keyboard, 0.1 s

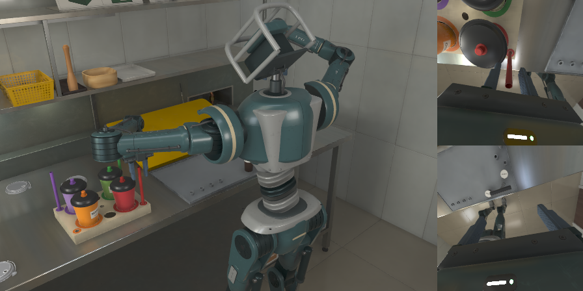R 240 467 1703, 0 100 0, 82 0 57, 110. L -314 732 1296, 0 100 0, 85 0 53, 38. Base. Camera 902, -1 43 90, 100 2 0

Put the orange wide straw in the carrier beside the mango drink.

L> r5
